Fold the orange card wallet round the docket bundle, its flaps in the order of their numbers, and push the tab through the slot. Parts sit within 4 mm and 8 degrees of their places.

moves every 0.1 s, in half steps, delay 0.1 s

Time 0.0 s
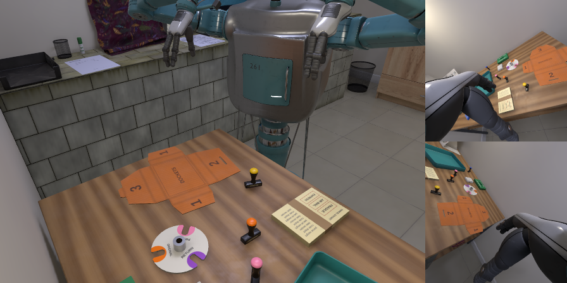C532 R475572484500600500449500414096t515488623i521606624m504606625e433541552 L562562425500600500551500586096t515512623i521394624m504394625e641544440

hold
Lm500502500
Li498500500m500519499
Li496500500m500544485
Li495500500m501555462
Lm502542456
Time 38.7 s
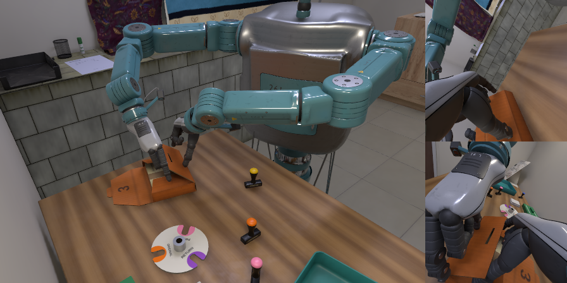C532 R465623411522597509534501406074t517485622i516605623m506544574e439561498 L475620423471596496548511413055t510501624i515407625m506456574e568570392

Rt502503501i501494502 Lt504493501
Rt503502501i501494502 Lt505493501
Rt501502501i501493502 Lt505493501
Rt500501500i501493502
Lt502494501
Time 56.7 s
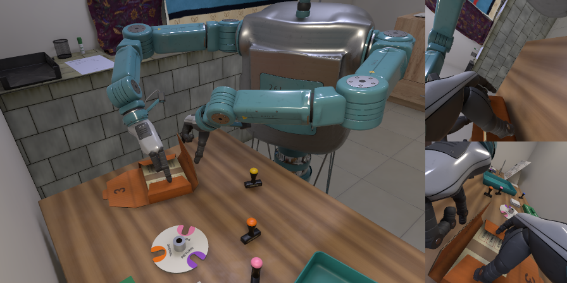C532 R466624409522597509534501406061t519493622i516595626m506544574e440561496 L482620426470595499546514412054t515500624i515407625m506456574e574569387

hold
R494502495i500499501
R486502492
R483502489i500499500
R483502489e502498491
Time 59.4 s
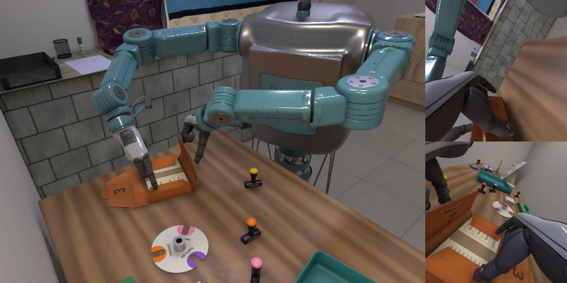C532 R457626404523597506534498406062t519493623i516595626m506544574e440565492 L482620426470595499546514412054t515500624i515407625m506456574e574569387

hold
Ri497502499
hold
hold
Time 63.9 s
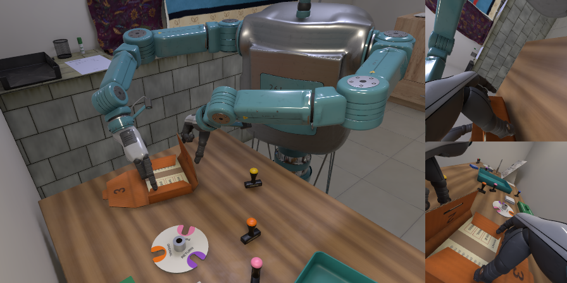C532 R457626404523597506534498406063t518493623i515596626m506544574e440564492 L482620426470595499546514412054t515500624i515407625m506456574e574569387

L482510491461540498500e455494536
Rt497501500 L480512490452550500500
L484516485452550503500
L485516481459546506500
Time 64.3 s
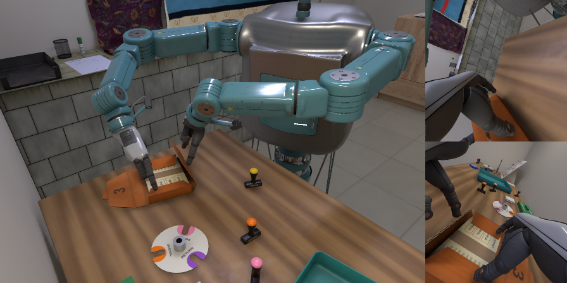C532 R457626404523597507534498406062t518493623i515596626m506544574e440564492 L479622423467593482519488403054t515500624i515407625m506456574e566568393

Ri500494501 L483516479471540511500
L482514481493528509500
L479512484511514506500t500499500
L481510488518504504500
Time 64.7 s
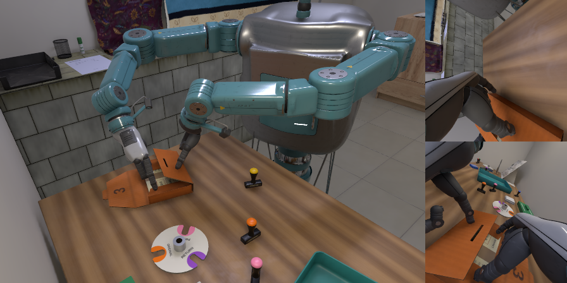C532 R457626404523597506534498406062t518493623i516596626m506544574e440564492 L476624419456587479496474403054t515500624i515407625m506456574e562568397

L486510492516500499500
L492506497511500499500
hold
hold
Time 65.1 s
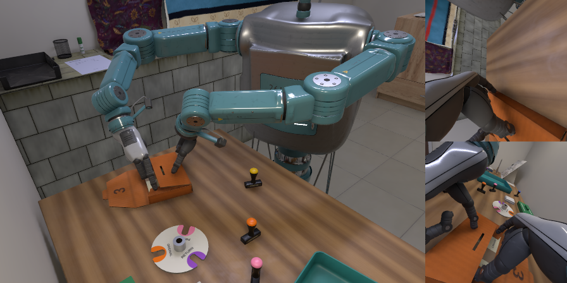C532 R457626404523597506534498406062t518493623i516596626m506544574e440564492 L474625418455589487495484401054t515500624i515407625m506456574e560572400

hold
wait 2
L498504499500500500500
Lt500499500
hold
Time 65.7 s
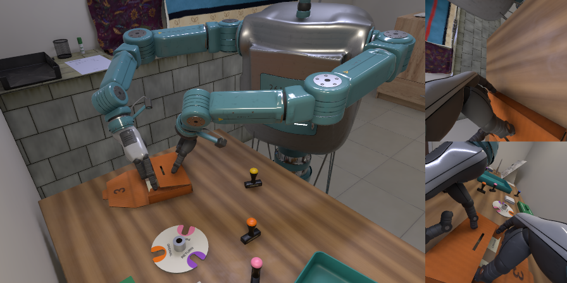C532 R457626404523597506534498406062t518493623i516596626m506544574e440564492 L474625418455588487495483402054t515500624i515407625m506456574e560572400

hold
Ri499494501
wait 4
Lt500498501
hold
hold
hold
R496516505500498500500
R492510504492498497500 L498506499
R492502504485500493500 Lt501499500
R491498505479500491500 L498506499
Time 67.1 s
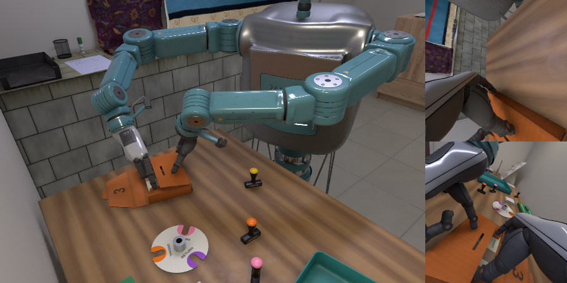C532 R457626404524597504534496406060t519493623i515591627m506544574e440565493 L474625418455588487496483402053t515500625i515407625m506456574e561572399

R494500505485500493500i501500500
R496504502492500497500t494500500i500509499
Ri500514498 Lt501499500
Ri500512497
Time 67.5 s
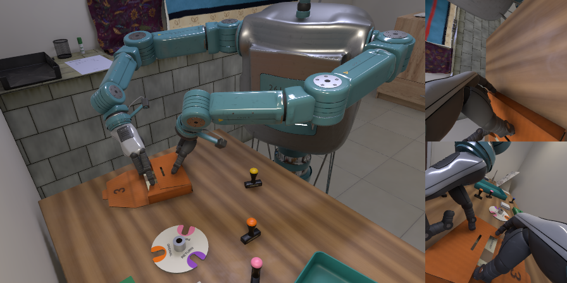C532 R456624404528596495533486407060t519494623i515593627m506544574e440567497 L474626418455588487495483402053t515500625i515407625m506456574e561572399

Ri500506498
Ri500504499 Lt502499499
hold
hold
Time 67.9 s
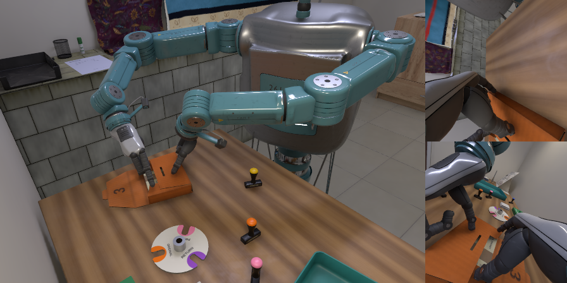C532 R456624404528596495533486407065t518494623i515604624m506544574e440567497 L474626418455588487495483402053t515500624i515407625m506456574e560572400

Lt502499500
hold
Lt502499501
hold
Rt496499499
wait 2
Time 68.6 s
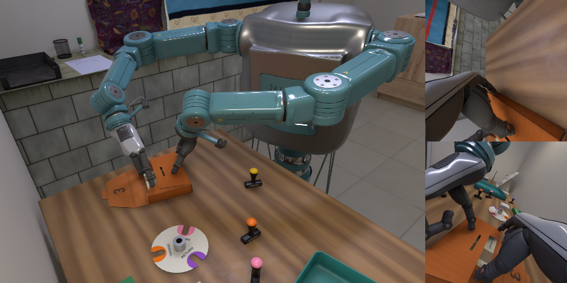C532 R456624404528596495533486407066t517494623i515606624m506544574e440567497 L474626418455588487495483402054t515500624i515407625m506456574e560572400

hold
Rt496500500
hold
hold
R498508506
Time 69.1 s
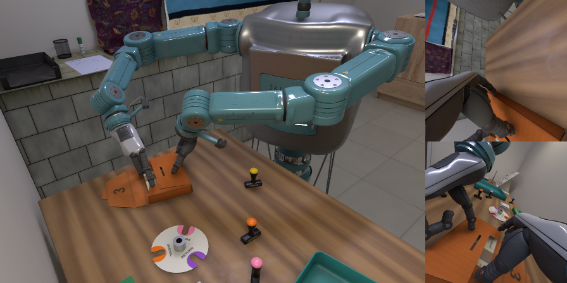C532 R456624404528596495533486407066t516494623i515606624m506544574e440567497 L474626418455588487495483402054t515500624i515407625m506456574e560572400

R495508509 Lt503499501
R496506512
R496506512
R495508509
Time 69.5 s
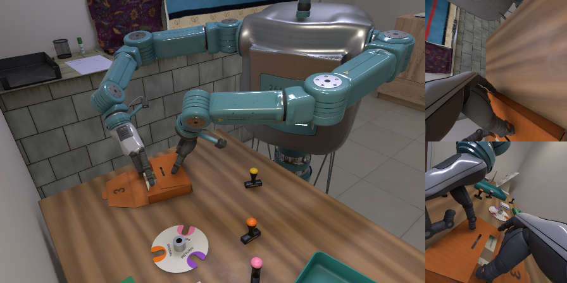C532 R455624406528596495533486407063t516497623i515606624m506544574e439567499 L474626418455588487495483402053t515500625i515407625m506456574e560572400

Lt503500500
Rt497496499
hold
Lt503500499
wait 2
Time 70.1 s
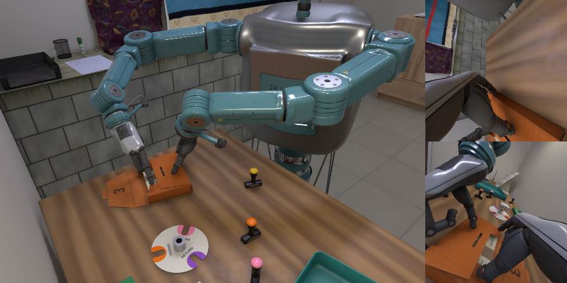C532 R455624406528596495533486407062t516498623i515606624m506544574e439567499 L474626418455588487495483402054t515500625i515407625m506456574e560572400

Rt497496500
hold
hold
Rt498495499
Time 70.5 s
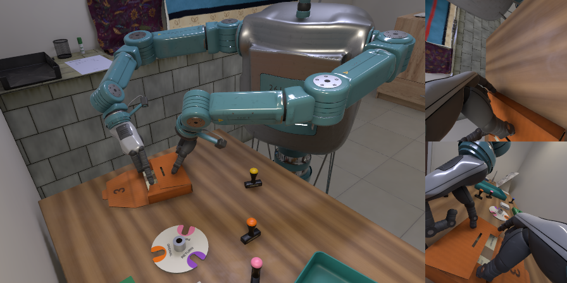C532 R455624406528596495533486407062t516498624i515606624m506544574e439567499 L474626418455588487495483402054t515500624i515407625m506456574e560572400

Lt503500501
hold
Rt498495499
hold
Lt503499500
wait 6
Rt499495499
hold
hold
hold
hold
Lt502499501
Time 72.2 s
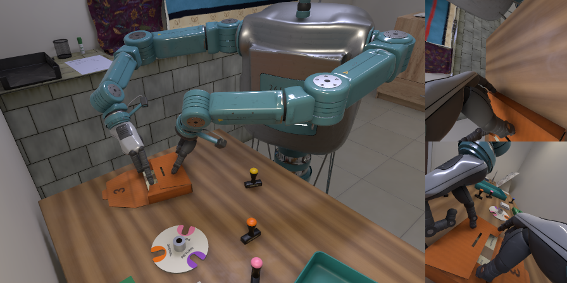C532 R455624406527596495534486407062t517498624i515606624m506544574e439567499 L474626418455588487495483402054t515500625i515407625m506456574e560572400

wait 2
R499504504
R499502507t499496499
R498498506t500496499e499492507 L498506499
R498492503500500500500 L498510499t502500499
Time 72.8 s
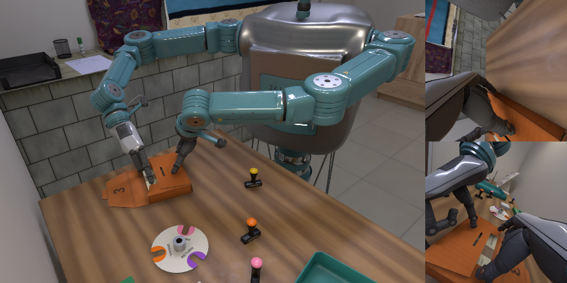C532 R455624407528596495534486407064t516496623i515606624m506544574e439567500 L474626418455588487495483402054t515500625i515407625m506456574e560572400

R498490499508500503500 L501514498
R498492493515500507500 L501516498
R496494492512500504500t499496501
Rt499496501 Lt505497501
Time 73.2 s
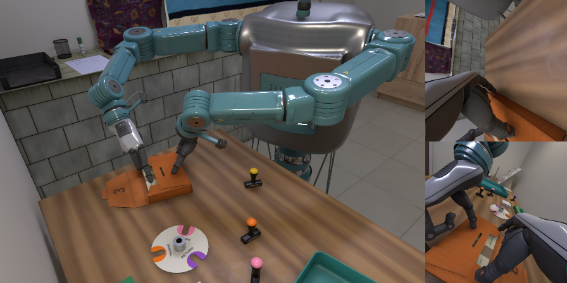C532 R454622407525597501534493406067t517493623i515606624m506544574e439564498 L474627419455588486496482402056t513502624i515407625m506456574e561573400

Rt499497500 L498512496t505496501
Rt499498500
Lt506495501
hold
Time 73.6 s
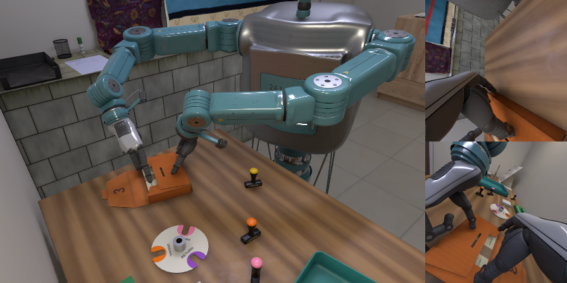C532 R454622407525597502534493406071t515489623i515606624m506544574e440564497 L474627419455588486496482402056t514502624i515407625m506456574e561573400

Lt506495501
hold
Lt506494501
hold
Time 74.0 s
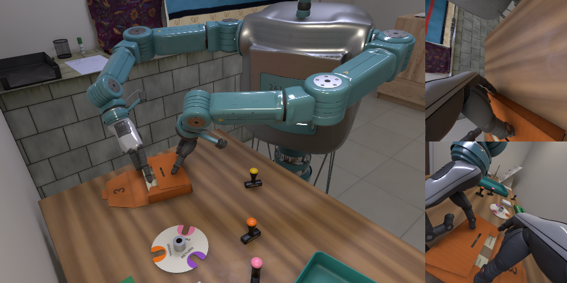C532 R454622407525597502534493406072t515488623i515606624m506544574e440564497 L474627419455588486496482402055t514502624i515407625m506456574e561573400

Lt507494501
hold
hold
Lt507493502
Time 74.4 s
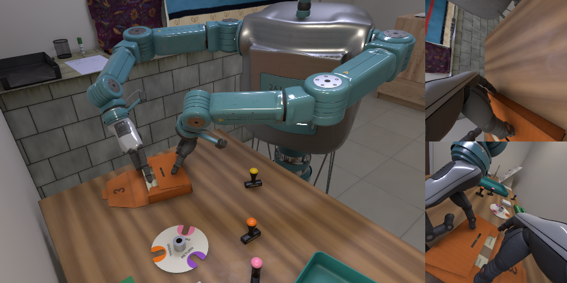C532 R454622407525597502534493406072t515488623i515606624m506544574e440564497 L474627419455588485496482402055t514501624i515407625m506456574e561572400

hold
hold
Lt508493501
hold
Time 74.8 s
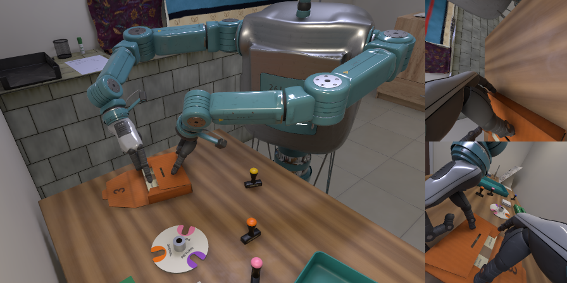C532 R454622407525597502534493406072t515488623i515606624m506544574e440564497 L474627419455588485496482402054t514501625i515407625m506456574e561572400

hold
hold
hold
Lt508493500
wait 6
Lt508492501
hold
hold
hold
hold
hold
Lt509492502
hold
hold
Lt509491501
Lt506496501
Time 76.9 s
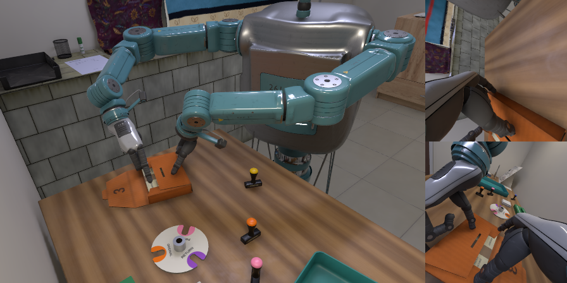C532 R454622407525597502534493406072t515488623i515606624m506544574e440564497 L473626419455588485495481402054t515500625i515407625m506456574e561572400

Lt502499500i500501500m500500499
Lt501500500
Lt501500500
Lt502498500i500499500m500500501
hold
Lt503497500
Lt504496500
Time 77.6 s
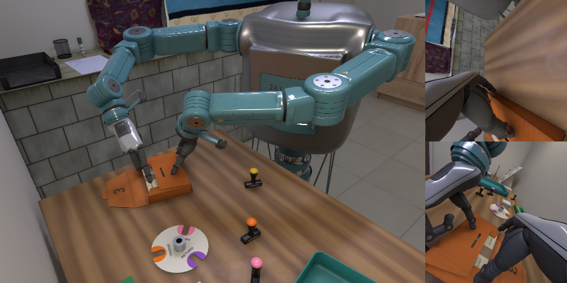C532 R454621407525597502534493406072t515488623i515606624m506544574e440564497 L474627419455588486496482402056t513502624i515406625m506456574e561573400

hold
Lt505495501
hold
hold
Lt506495501
hold
Lt507494501
hold
Lt508493502
hold
hold
Lt508492501
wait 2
Lt509492501
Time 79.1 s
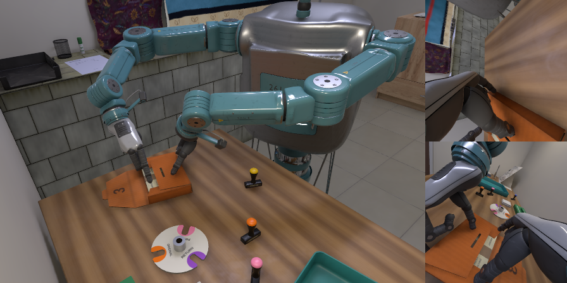C532 R454622407525597502534493406072t515488623i515606624m506544574e440564497 L473627418455588486495482402055t514501624i515406625m506456574e561573400

hold
hold
hold
Lt510491501
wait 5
Lt510490501
hold
hold
Lt511490500
hold
hold
Lt511490501
R500500500
hold
Li499501500
Lt511489501
hold
hold
hold
Lt512489501
hold
hold
hold
hold
Lt512488502
Li500501501
hold
hold
hold
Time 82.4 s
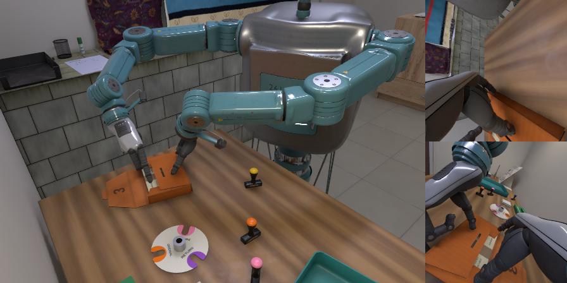C532 R454621407525597502534493406072t515488623i515606624m506544574e440564497 L473627418455588485495481402054t515500625i515406626m506456574e560572400

Li500499500
Lt512489500
Li500499499
Li500499499
hold
Li500501499
Li500502500
Li500501500
Li500501501
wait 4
Li499501500
hold
hold
Lt512489500
hold
Li500501500
hold
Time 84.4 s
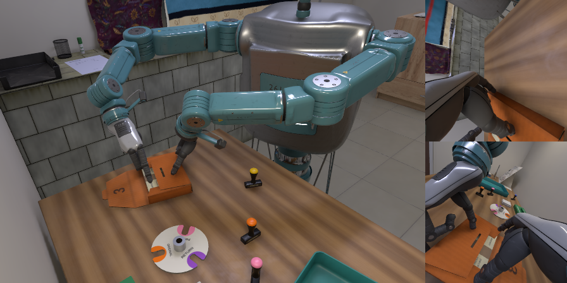C532 R454621407525597502534493406072t515488623i515606624m506544574e440564497 L473627418455588486495481402054t515500624i515406625m506456574e560572400

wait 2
R501498496508516506500t500503501i500497501
R499496492514532508500t500504501i500495501
R491490493511534509500t500504501i500496501
R478488496504530508500t500505501i500496501 Lt512488501
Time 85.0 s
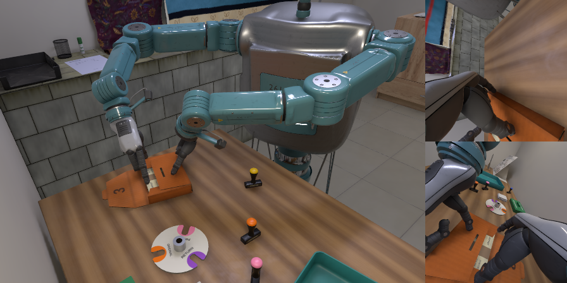C532 R454621406521598505520501402067t515491624i515601625m506544574e440561497 L473627418455588486495481402054t515500624i515406625m506456574e560572400

R471488498502526507500t500504501i500495501
R467492497501526506500t500509502i500490502m500500498
R464496497502526507500t500503500i500497500m500499500e501480506
R464498497502524507500t500506501i500494501m500500499e502478501
